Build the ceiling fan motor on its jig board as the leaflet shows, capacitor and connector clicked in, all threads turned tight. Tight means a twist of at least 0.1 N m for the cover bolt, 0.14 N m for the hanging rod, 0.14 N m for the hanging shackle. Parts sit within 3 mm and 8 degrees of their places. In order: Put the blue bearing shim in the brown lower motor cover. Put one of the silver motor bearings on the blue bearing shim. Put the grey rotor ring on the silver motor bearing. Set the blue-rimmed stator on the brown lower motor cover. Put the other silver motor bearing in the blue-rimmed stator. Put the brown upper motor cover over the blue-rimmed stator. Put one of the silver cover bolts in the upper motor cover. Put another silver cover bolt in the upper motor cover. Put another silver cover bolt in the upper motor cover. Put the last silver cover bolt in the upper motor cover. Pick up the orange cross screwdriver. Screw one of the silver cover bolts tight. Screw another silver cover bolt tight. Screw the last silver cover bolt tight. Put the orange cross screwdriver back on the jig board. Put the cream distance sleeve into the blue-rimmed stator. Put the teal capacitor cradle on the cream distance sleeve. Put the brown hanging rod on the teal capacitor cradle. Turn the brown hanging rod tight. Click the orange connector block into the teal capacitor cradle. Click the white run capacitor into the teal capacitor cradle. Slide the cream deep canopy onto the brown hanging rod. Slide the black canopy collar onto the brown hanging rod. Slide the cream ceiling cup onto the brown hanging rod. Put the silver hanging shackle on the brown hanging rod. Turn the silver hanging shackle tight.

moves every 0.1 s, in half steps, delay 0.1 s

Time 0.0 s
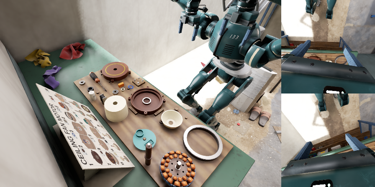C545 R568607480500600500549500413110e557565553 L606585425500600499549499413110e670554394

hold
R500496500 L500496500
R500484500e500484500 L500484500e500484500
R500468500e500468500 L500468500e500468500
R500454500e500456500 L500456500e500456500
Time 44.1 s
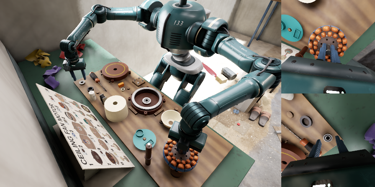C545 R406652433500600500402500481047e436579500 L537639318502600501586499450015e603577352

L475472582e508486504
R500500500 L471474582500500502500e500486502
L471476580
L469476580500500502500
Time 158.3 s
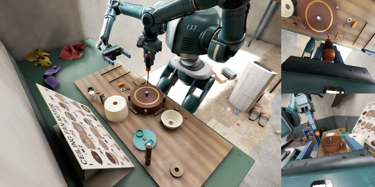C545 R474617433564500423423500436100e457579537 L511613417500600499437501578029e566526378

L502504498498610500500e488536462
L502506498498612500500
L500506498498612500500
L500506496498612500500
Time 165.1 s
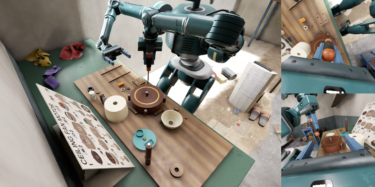C545 R474617433564500423423500436100e457580537 L510613418499600500599501490029e560547360

L500508498498612500500e490536484
L500508496500610500500e490536486
L500508498500610500500e490536488
L502508498498610500500e490534490
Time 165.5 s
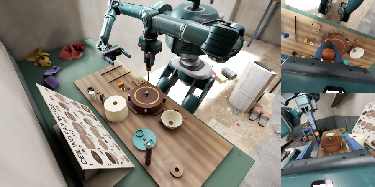C545 R474617433564500423423500436100e457580537 L510613418499600500563501422029e558554358

L502510498498612500500e490534492
L502510498498612498500e490532492
L500510498498602498500e490530494
L502510498498566498500
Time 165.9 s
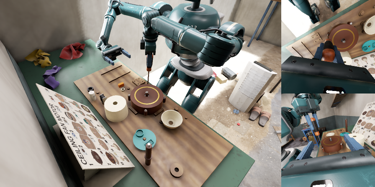C545 R474617433564500423423500436100e457580537 L510613418499600501490501401029e556560356

L502510498500528498500
hold
hold
L502498498500502498500
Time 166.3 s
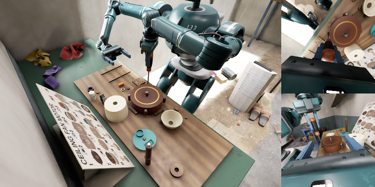C545 R474617433564500423423500436100e457580537 L510612417499600501462500408029e555562356

L502490500500496498500
L502488500500460496500
L500492500500418498500
L498498500500394500500e510468506
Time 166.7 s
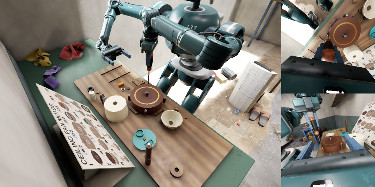C545 R474617433564500423423500436100e457580537 L511611417500600501472501404029e556561356

L498500498500392500500
L500500500502390500500
L500500500502390500500e512470508
L500498500502390500500
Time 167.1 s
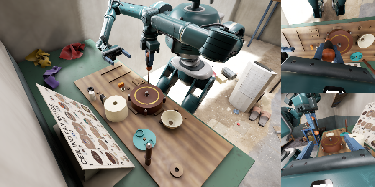C545 R474617433564500423423500436100e457579537 L511611417500600500546500411029e557555357

L500498500502390500500
L500500500502390500500e510464516
L500500500502390498500
L500500500502392498500
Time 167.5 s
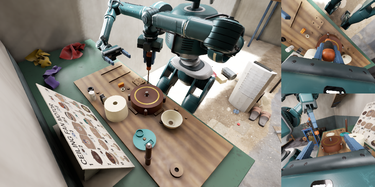C545 R474617433564500423423500436100e457579537 L511611417499600500596501471029e560548360

L498500500500390500500e510464522
L500498500500390500500
L500498500500390500500
L500500500502392500500e512464526
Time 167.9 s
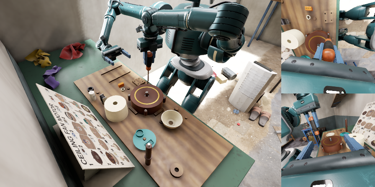C545 R474617433564500423423500436100e457580537 L510611417499600499588501548029e562540364

L500500500502392500500
L500498502502390500500
L500500502502390498500e512462536
L500500500502392498500
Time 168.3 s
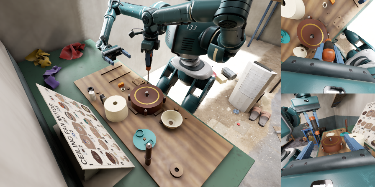C545 R474617433564500423423500436100e457580537 L511611417500600500528501596029e564533369

L500498500500392500500
L500498500500390500500
L500500500502390500500
L500500500502390498500e512466552
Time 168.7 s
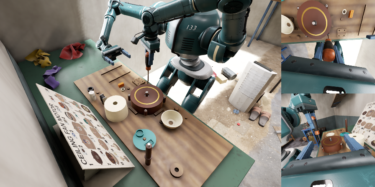C545 R474617433564500423423500436100e457580537 L511611417500600499451501587029e567526378

L500502500502398498500
L498506502500438500500
L500512500500490500500
L502510498500544500500
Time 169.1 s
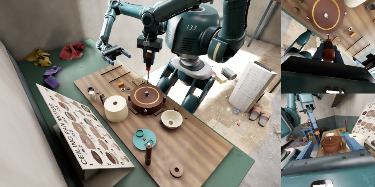C545 R474617433564500423423500436100e457580537 L511612417501600500408501538029e569520387

L500504500498584500500
L500504500498606500500
L500504498498610500500
L502504496500610500500
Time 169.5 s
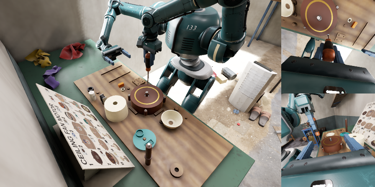C545 R474617433564500423423500436100e457580537 L511613418500600499437501577029e567524380

L502504498500610500500e488536458
L500504498498610500500
L500504498498610500500
L500506498498610500500
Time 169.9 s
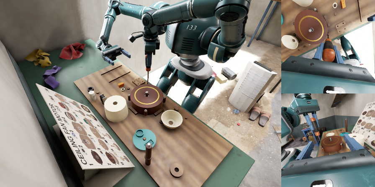C545 R474617433564500423423500436100e457580537 L511613418500600499510501599029e564532371

L500506496498612500500e488538470
L500506498498610500500
L500506498498610500500
L500506498498610500500e488536476
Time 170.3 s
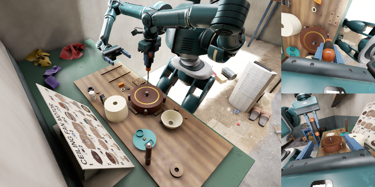C545 R474617433564500423423500436100e457580537 L510613418500600500577501563029e562539365

L500506496498612500500
L500506498498610500500
L500506498498612500500e490536482
L500506498498612500500
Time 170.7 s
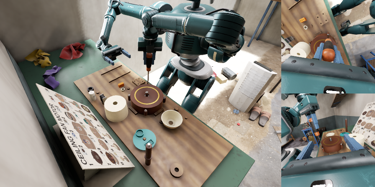C545 R474617433564500423423500436100e457579537 L510613418499600500600501490029e560547361

L502508498498612500500
L502508498498610500500e492534486
L500508496500610500500e492532490
L500508498498610500500e492532490
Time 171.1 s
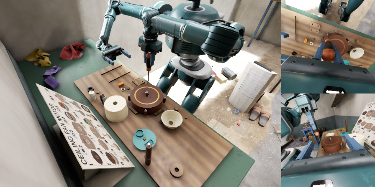C545 R474617433564500423423500436100e457579537 L511613418499600500563501423029e558553358

L500508498498612500500e490532492
L502508498498610500500
L502508498498604498500
L502508498498568498500
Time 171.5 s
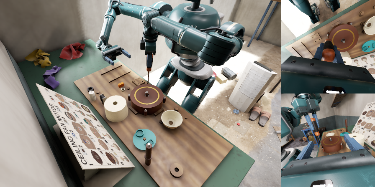C545 R474617433564500423423500436100e457580537 L510613418499600501491501400029e556559356

L500508498500528498500
hold
hold
L502498500
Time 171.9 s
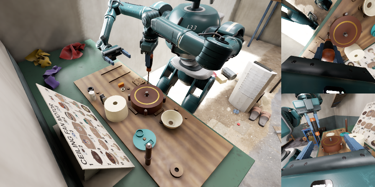C545 R474617433564500423423500436100e457580537 L510613417499600501461501408029e555562356

L502490500498496498500
L502488500500458498500
L500494500500416498500e508472506
L500498498502394500500
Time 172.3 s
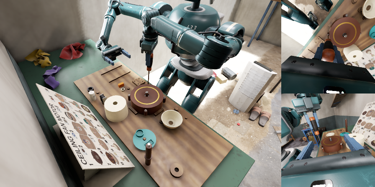C545 R474617433564500423423500436100e457580537 L511611418500600501472500404029e556560356

L498498500502392500500
L500500500502390500500e510470508
L498500500500390498500
L500500500500390500500
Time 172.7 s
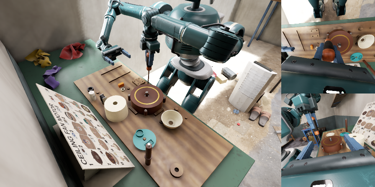C545 R474617433564500423423500436100e457580537 L511611417499600501547501412029e558554357

L500500500502390500500e512466514
L500500500502390500500
L500498500502390500500
L500500500500390500500e510464520
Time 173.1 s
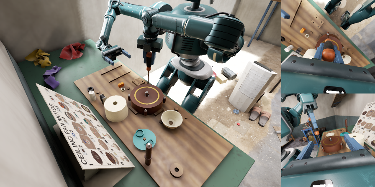C545 R474617433564500423423500436100e457580537 L511612417499600500596501472029e560547360

L500500500502390500500
L500498500502392500500
L500500500502390498500e510462526
L500500500502388498500
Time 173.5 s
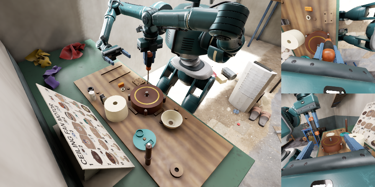C545 R474617433564500423423500436100e457580537 L511612417499600500588501548029e562540364

L500500502500398500500
L500506500500438500500
L500512500500488500500
L500512500500544500500
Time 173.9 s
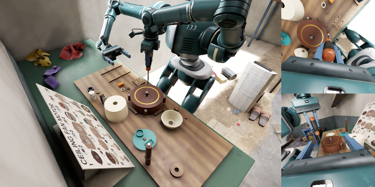C545 R474617433564500423423500436100e457579537 L511612417500600499539501592029e564534369

L500506498498584500500e490526480
L500506498498604500500
L500506498498608500500
L500506498498608500500
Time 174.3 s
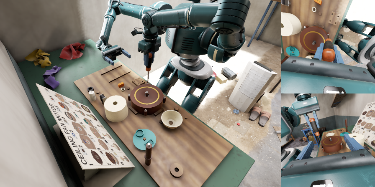C545 R474617433564500423423500436100e457579537 L510613418500600500577500564029e562539365

L500506498498610500500e490534480
L500506498498608500500
L502506498498610500500
L502506498498608500500
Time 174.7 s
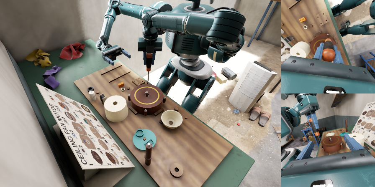C545 R474617433564500423423500436100e457579537 L510613418499600500600501492029e560546361

L500506498498610500500e492532486
L500508498498608500500
L500508498498604500500
L500508498500580500500
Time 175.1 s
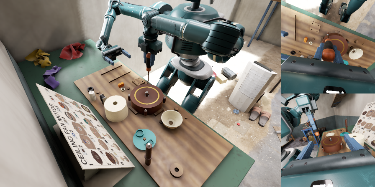C545 R474617433564500423423500436100e457580537 L510613418499600500566501425029e558552358

L500508498500552500500
L500508498500536500500
L502508498498534500500e498506498
L500508498498534500500e496504500
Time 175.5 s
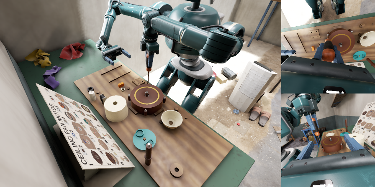C545 R474617433564500423423500436100e457580537 L510613417499600501528501404029e557557357

L500508500498534498500
L500508498498534498500
L502508498500534500500
L502508498500534500500
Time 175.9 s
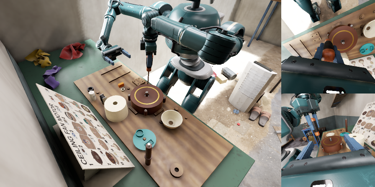C545 R474617433564500423423500436100e457579537 L510613418499600501505501400029e556558357

L502508500498536498500
L500508500498536498500
L502508498498534498500
L502508498500526498500
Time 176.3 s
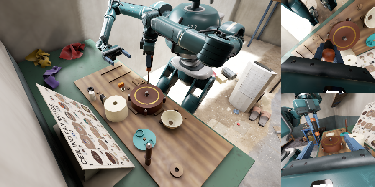C545 R474617433564500423423500436100e457579537 L510613418499600501481500402029e556560356

L502508498500518498500
L500500500500494500500
hold
hold
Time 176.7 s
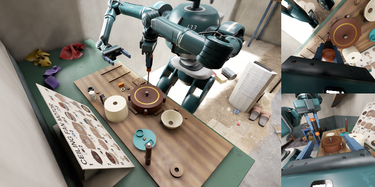C545 R474617433564500423423500436100e457579537 L510613417499600501473501404029e556561356

hold
hold
L500494500
L500490500
hold
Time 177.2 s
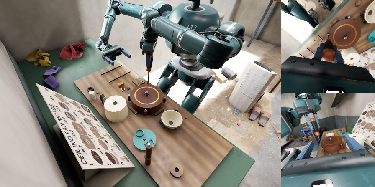C545 R474617433564500423423500436100e457579537 L510612417499600501475501403029e556560356

hold
hold
L500482500
L500466500500498500500
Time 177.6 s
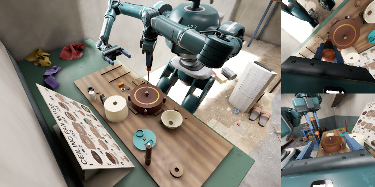C545 R474617433564500423423500436100e457579537 L510612417499600501475501403029e556560356

L498462500500488500500
L498470498500470500500
L494478494500442500500e510472508
L488484490500416500500e512468508
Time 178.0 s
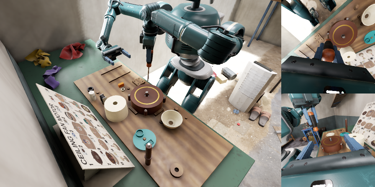C545 R474617433564500423423500436100e457579537 L510605417499600501485501401029e557556357

L484492486502402498500e510470510
L480494484502398498500e508472510
L480498480500396500500e508474510
L478498480500396500500e508474510
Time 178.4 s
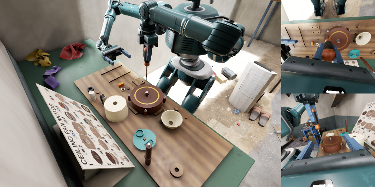C545 R474617433564500423423500436100e457579537 L507603415499600500549501413029e559550359

L478500480502398500500e506476512
L476500480502398500500
L476500480500398500500
L476500478500396500500
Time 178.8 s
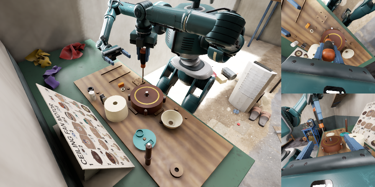C545 R474617433564500423423500436100e457579537 L502603411499600500595500469029e560545361

L476502480502398500500e502478518
L476504478502396500500
L476502480500398500500
L476502480500398500500
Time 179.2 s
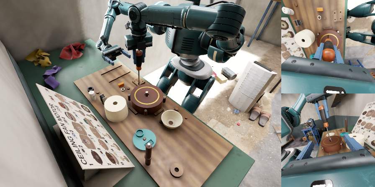C545 R474617433564500423423500436100e457580537 L497603406500600500591500542029e560541365

L476504480500398500500e496480522
L478506478502396500500e496480522
L478506480502398502500e494482522
L478506480500398500500e492486524
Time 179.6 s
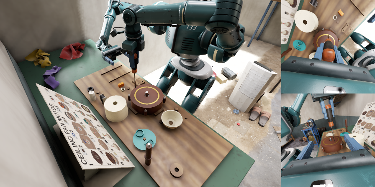C545 R474617433564500423423500436100e457579537 L492604402501600500538500592029e559538369

L478506482500398500500e490486526
L478508484500396500500e490486526
L482508486502400500500e490486526
L486510486502404500500
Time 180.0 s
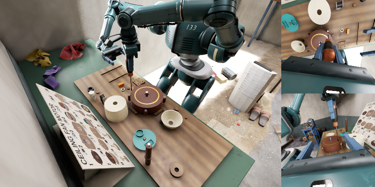C545 R474617433564500423423500436100e457579537 L488606398501600500465501594029e557535374

L490512490500426500500
L496514496500448500500
L498510500500472500500
L500502500
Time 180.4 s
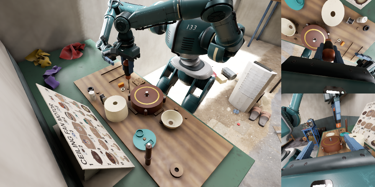C545 R474617433564500423423500436100e457579537 L485609396501600500421500562029e556533378

hold
hold
L500500500500514500500
L498502500500526500500
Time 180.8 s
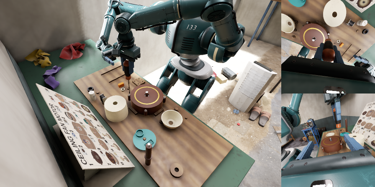C545 R474617433564500423423500436100e457579537 L485609396500600500419500558029e556533378

L498504500500532500500
L498504500500532500500
L498502500500532500500
L498504500500530500500
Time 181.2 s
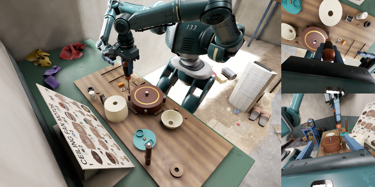C545 R474617433564500423423500436100e457579537 L485610396501600500432500574029e555535376

L500508500500520500500
L500512500
L500514500
L500516500500506500500
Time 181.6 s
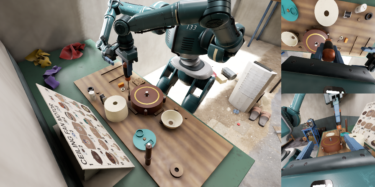C545 R474617433564500423423500436100e457579537 L485611396500600500444500583029e555536375

L500512500500542500500
L500510500498580500500
L500510498498600500500e498524478
L502510498500604500500e498524478
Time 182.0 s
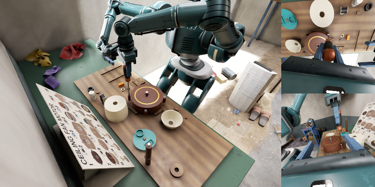C545 R474617433564500423423500436100e457579537 L485612397500600500469500595029e554539373

L502510498500604500500
L500510498498606500500
L500510498498604498500
L500510498498604498500
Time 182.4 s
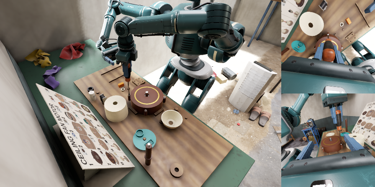C545 R474617433564500423423500436100e457579537 L485612396500600500542500591029e554544368

L502510498498604500500e498524484
L502510498498606500500e498522486
L502512498498606500500e496524486
L500512498498604498500e494526486
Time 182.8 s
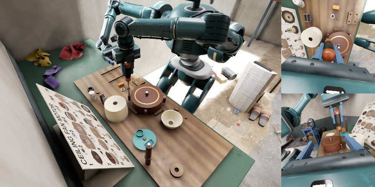C545 R474617433564500423423500436100e457580537 L485612396499600500592501538029e553548365

L500512498498606498500e494526488
L500512498498604498500e496526488
L502512498498604500500e496526488
L502512498498604500500e496524490
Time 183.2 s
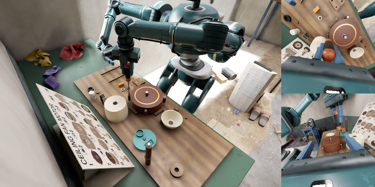C545 R474617433564500423423500436100e457579537 L485612397499600500594501465029e553553362

L502512498498606500500e496524490
L500512498498606498500e494524492
L500512498498604498500e494522494
L500512498498596498500e494520496
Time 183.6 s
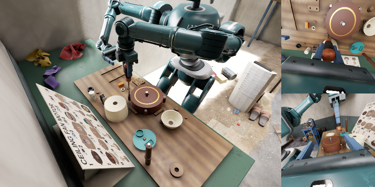C545 R474617433564500423423500436100e457579537 L485612396499600500545501411029e552557360

L502512498498562498500
L502512498500526498500
hold
hold
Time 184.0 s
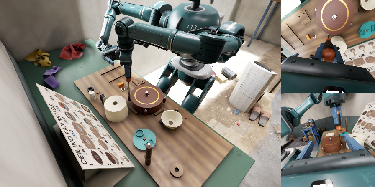C545 R474617433564500423423500436100e457579537 L485612396499600501500501400029e552559360

L502502500498502498500
L502494500498496498500
L502492500500458498500
L502492498500416498500
